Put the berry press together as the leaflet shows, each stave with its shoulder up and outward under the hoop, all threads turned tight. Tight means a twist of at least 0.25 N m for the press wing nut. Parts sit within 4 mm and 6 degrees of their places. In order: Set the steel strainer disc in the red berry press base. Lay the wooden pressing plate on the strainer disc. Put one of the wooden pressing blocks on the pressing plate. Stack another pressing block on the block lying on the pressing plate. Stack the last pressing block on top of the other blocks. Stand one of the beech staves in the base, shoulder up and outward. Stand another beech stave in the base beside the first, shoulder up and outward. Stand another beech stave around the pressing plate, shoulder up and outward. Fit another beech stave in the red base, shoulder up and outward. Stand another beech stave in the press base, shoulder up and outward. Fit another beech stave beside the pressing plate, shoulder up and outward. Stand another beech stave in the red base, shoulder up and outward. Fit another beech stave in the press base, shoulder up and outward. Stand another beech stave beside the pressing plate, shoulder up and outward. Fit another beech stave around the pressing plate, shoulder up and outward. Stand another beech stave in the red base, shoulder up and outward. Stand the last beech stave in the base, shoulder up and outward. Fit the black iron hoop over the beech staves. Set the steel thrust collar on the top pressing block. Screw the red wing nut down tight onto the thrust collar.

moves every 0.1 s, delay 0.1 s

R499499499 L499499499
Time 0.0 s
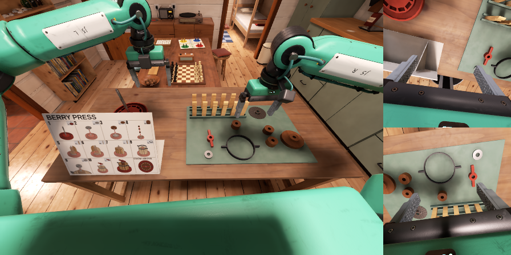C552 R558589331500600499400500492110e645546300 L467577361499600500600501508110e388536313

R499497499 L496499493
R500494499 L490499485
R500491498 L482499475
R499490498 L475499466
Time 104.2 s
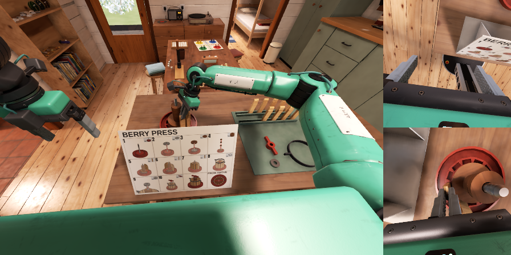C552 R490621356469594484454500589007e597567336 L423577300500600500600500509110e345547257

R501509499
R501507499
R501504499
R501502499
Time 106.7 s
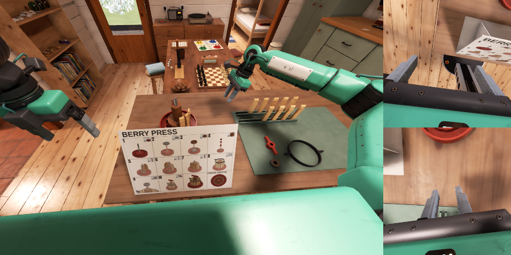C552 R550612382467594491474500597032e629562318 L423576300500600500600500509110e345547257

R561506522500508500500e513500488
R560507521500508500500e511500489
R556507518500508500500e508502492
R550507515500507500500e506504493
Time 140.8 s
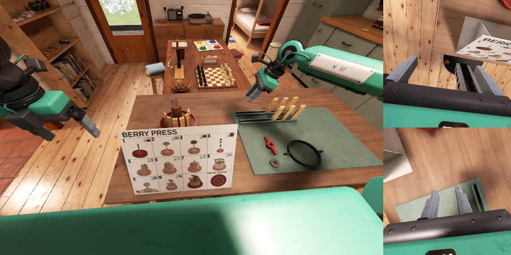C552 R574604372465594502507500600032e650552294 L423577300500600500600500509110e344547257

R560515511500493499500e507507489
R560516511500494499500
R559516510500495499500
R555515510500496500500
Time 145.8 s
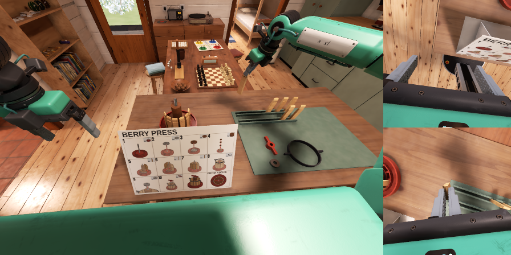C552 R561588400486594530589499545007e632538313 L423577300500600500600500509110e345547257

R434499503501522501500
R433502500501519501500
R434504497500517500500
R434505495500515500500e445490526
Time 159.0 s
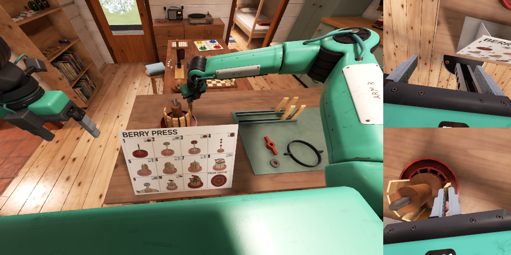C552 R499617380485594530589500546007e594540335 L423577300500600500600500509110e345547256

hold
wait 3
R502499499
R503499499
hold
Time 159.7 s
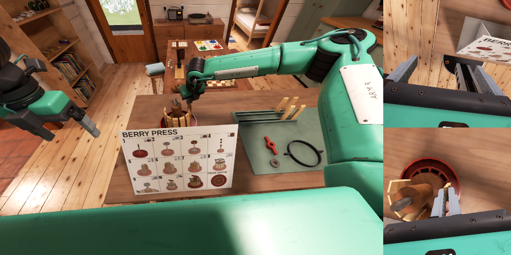C552 R499617380485594530589500546007e594540335 L423577300500600500600500509110e345547256

hold
hold
R497501497
R494503495
R495504496
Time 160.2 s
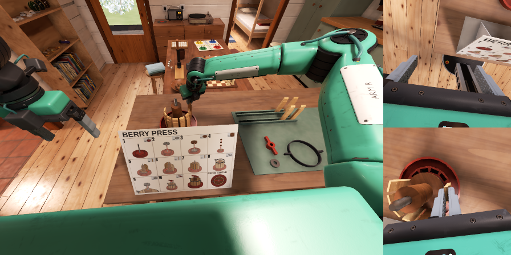C552 R498617379485594530589500546007e593540336 L423577300500600500600500509110e345547256

R498505498
R501507499
R502508499
R502508499
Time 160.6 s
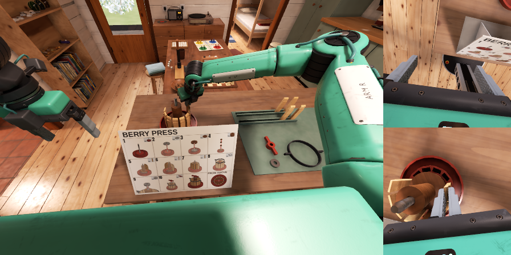C552 R497620378485594530589500546007e592541336 L423577300500600500600500509110e345547257

R501508499e498502501
R501508499
R501507499
R501505499
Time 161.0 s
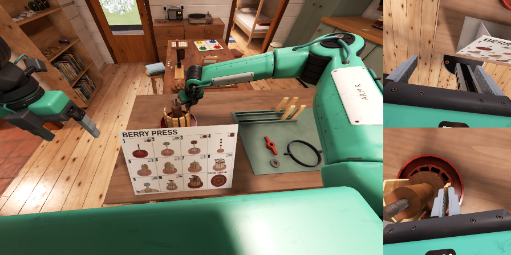C552 R497624379485594530589500546007e591543337 L423577300500600500600500509110e345547256

R501502499
hold
hold
R501502499500500500515
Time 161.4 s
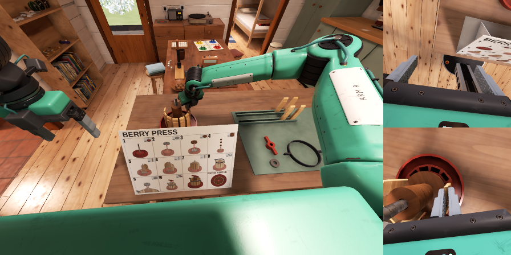C552 R497625379485594530589500546007e591543337 L423577300500600500600500509110e345547257

hold
hold
hold
R501493498
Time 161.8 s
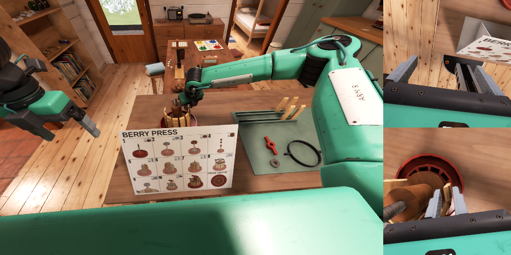C552 R497625378485594530589500546022e591543337 L423577300500600500600500509110e345547256

R501483499
R509474499500499501500
R522470500500498501500
R539471501500495500510
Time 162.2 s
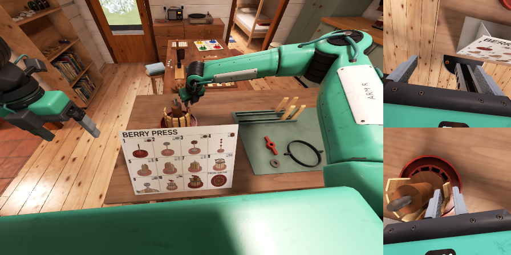C552 R500618378484594530589500546022e593541335 L423577300500600500600500509110e345547256

R553476502500490500500
R560482503500486500500e553498474
R563487503499484500500
R563491503499482499500
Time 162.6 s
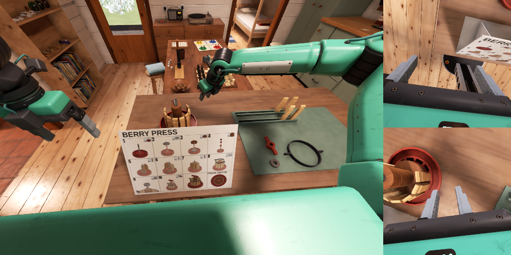C552 R524608380479594527578500562032e618538324 L423577300500600500600500509110e345547256

R564494503499482499500
R564495502500482499500
R565497501500482500500e536512469
R565498501500483500500e531510470
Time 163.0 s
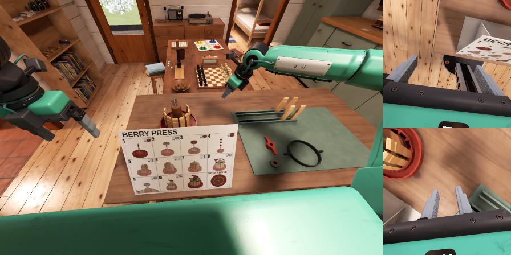C552 R551606382473594519559500581032e637544310 L423577300500600500600500509110e345547256

R564499501500483499500e526509472
R563501500500483499500
R563501500500483500500
R563502500500484500500
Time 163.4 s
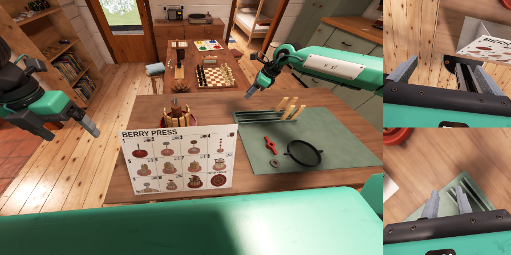C552 R578606383469594512538500593032e647548298 L423577300500600500600500509110e345547257

R563504499500484500500
R563505499500484500500
R563507498500485500500e506503491
R562508499500485500500e503503495
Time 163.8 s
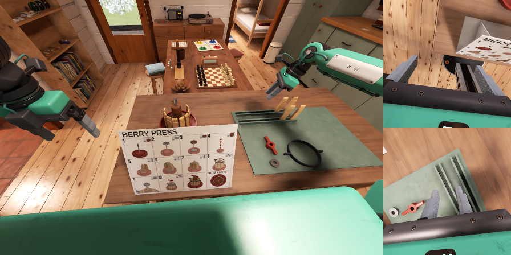C552 R604609383466594505516501599032e652552291 L423577300500600500600500509110e344547257

R562508499500485500500e501505498
R558510498500487499500e499505503
R552510499500489499500
R544512499500492499500
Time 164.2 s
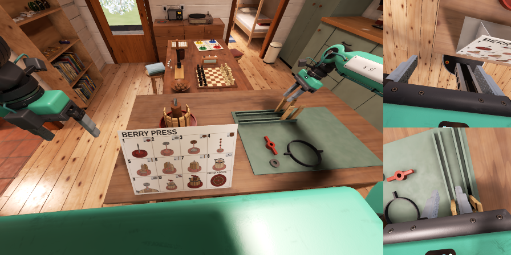C552 R629613384466594498497501600032e652554291 L423576300500600500600500509110e344547257

R535512500500495500500
R526510500
R518508501501499499500
R511506500
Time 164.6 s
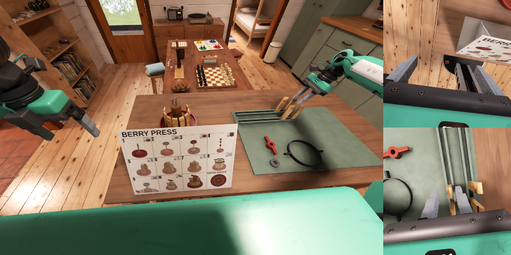C552 R642618384465594497492501600032e651556293 L423576300500600500600500509110e344547257

hold
hold
R499498499
hold
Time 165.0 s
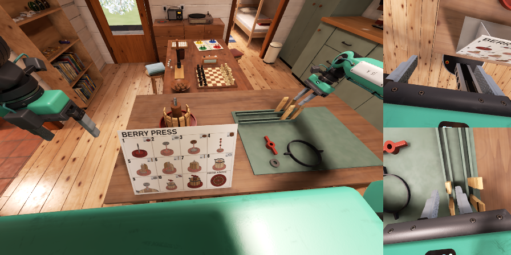C552 R643619384466594497492500600032e651556293 L423576300500600500600500509110e344547257

hold
hold
R498498499
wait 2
R499499499
hold
R499500499
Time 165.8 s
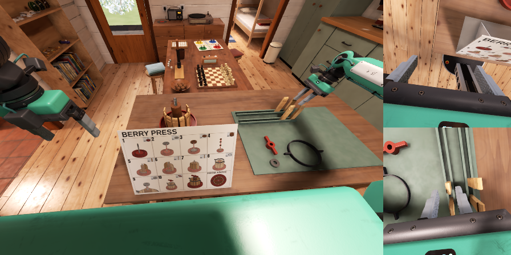C552 R642618384466594497492500600032e651556293 L423576300500600500600500509110e344547257

R498504500
R496510501500500500494
R497514501
R498516499500500500492
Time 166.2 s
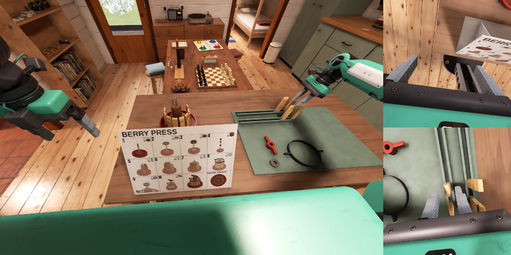C552 R641623385466594497492500600026e650558294 L423576300500600500600500509110e345547257

R499513499
R500510498
R500506499
R500503499500500500478
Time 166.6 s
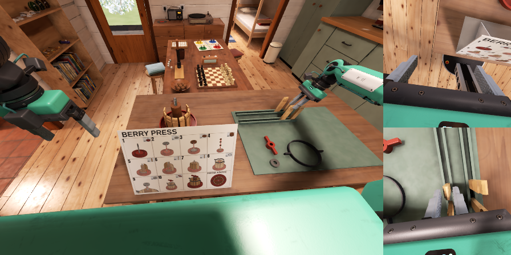C552 R641627385466594497492500600022e650559294 L423576300500600500600500509110e344547257

hold
hold
hold
R499498499
R499489499
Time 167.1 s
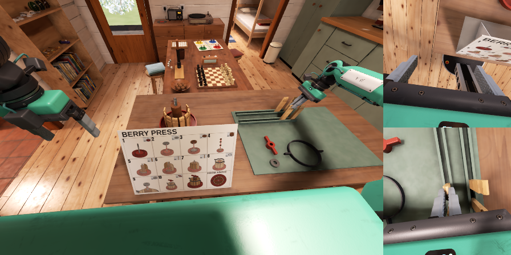C552 R641628385466594497492501600007e650559295 L423576300500600500600500509110e344547257

R499477499
R497463498500501500500
R493454498500502500500e501483496
R483449501500505500500
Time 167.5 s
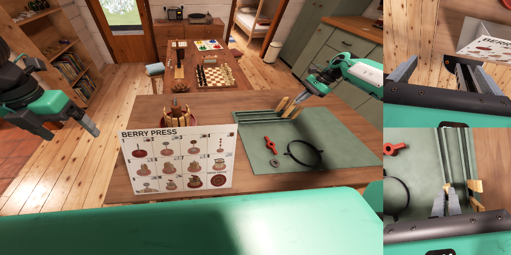C552 R640615385466594497493500600007e651555292 L423576300500600500600500509110e344547257

R471448504500508500500
R459452508500512500500
R453458510500515501500
R448464511500518501500
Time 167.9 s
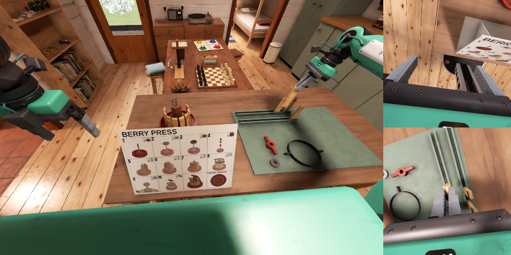C552 R625595388466594503510500599007e650549292 L423576300500600500600500509110e344547257

R445468511500519501500
R443473511500519500500e490484512
R441476511501519500500e488483514
R440479510501520501500e486484516
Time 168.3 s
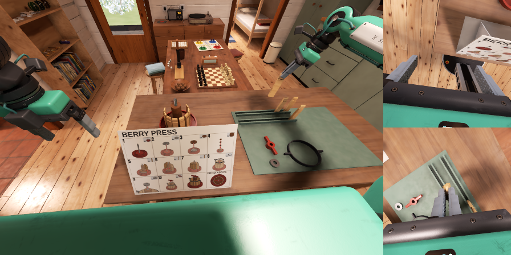C552 R601584393468594513537500593007e647543296 L423577300500600500600500509110e344547257

R439482509500520501500
R438484508500520501500
R437487506501521500500
R437489504501521500500
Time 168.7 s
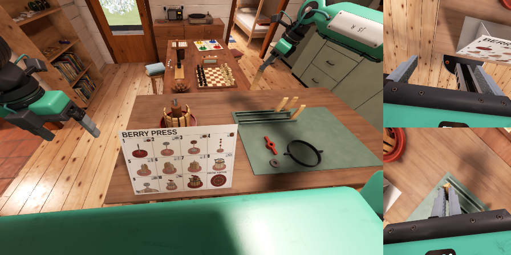C552 R579578396472594520560500580007e642538302 L423577300500600500600500509110e345547257

R437490503500521501500e470479524
R437493502500522501500e465477525
R436495500500523500500e461479526
R436499498500523500500e457480526
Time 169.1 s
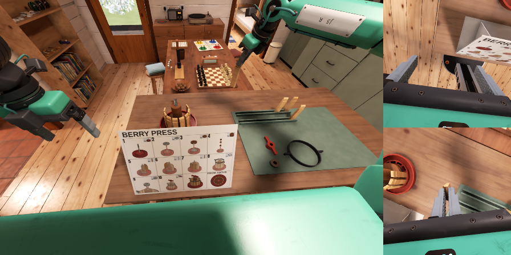C552 R549575397481594529584500554007e625528314 L423577300500600500600500509110e345547257

R437500497500522500500e452480525
R437502495500523500500e448482524
R437505493500524500500e444484522
R438508492500524500500e440487521
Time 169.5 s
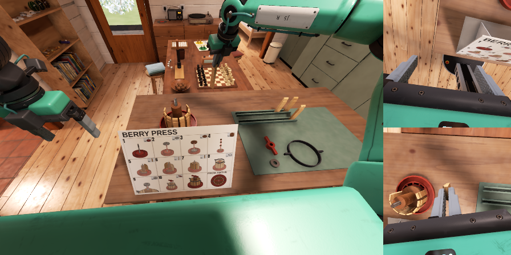C552 R522577395493594534597500523007e604519324 L423577300500600500600500509110e345547257

R439511490500524501500e437490518
R440515489500524501500
R442519488500524500500
R444524487500524500500
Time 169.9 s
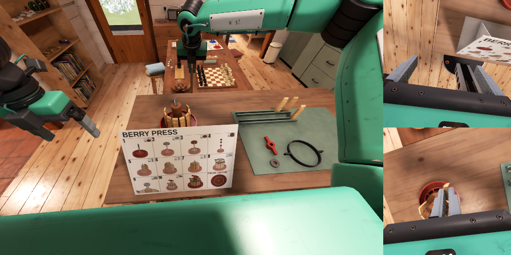C552 R496583391505594534599499488007e577517331 L423577300500600500600500509110e345547257

R447529486500524500500
R452534486500523500500
R457538486500521501500
R466540487501516501500
